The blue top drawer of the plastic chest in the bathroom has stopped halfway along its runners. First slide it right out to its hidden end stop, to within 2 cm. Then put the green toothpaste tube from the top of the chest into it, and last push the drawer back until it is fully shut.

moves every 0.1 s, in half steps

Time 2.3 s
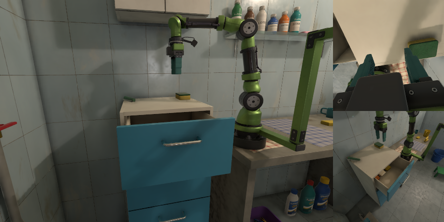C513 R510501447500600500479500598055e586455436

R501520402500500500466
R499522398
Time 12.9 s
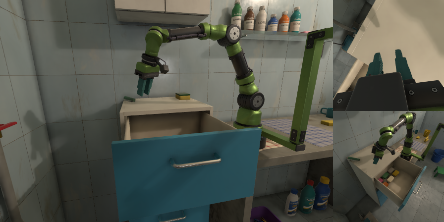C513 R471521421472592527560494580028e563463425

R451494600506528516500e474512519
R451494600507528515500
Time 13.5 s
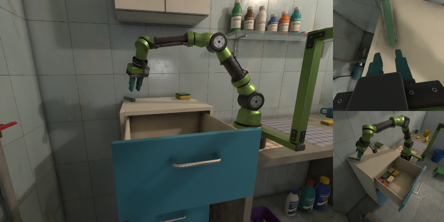C513 R455519452469587539578500563028e552469430

R468496567
R477498544
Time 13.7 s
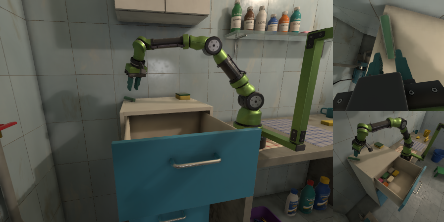C513 R452519458470587539578500562028e548472433

R487498522501500502500
hold
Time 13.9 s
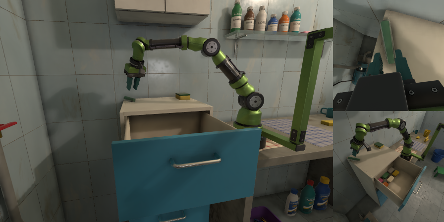C513 R451518460469587539579500562028e546473434

hold
R500500500
R500500500500500500522
R497504505
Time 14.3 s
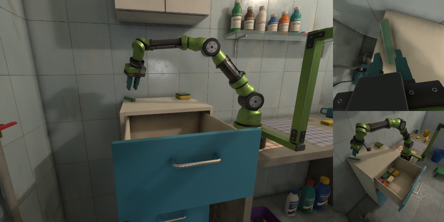C513 R451518460469587539579500562028e546473434

R489508512
R481516524
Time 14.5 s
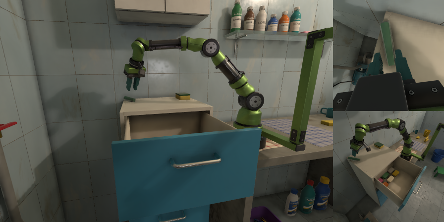C513 R450519462469587539579500562033e545474434

R473524533
R475534532
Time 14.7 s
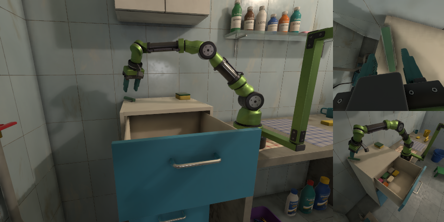C513 R447522465469587539579500562050e542477436

R480540523
R488540513
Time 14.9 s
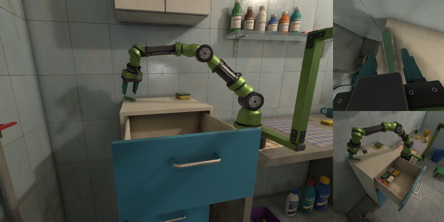C513 R445526468470587539579500562050e540479437

R495536507
R498530501
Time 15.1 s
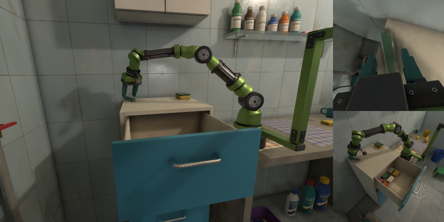C513 R444530468469587539579500562050e539480438

R500524500
R500514500
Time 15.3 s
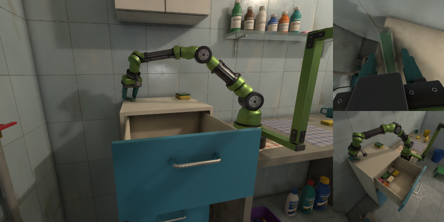C513 R444533469469587539579500562050e539480438

hold
R500500500
hold
R500500500500500500463
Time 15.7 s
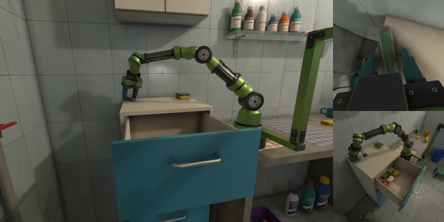C513 R444533469469587539579500562050e539480438

hold
hold
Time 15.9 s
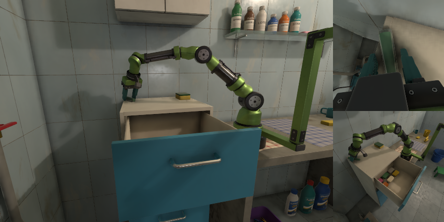C513 R444533469469587539579500562040e539480438

hold
hold
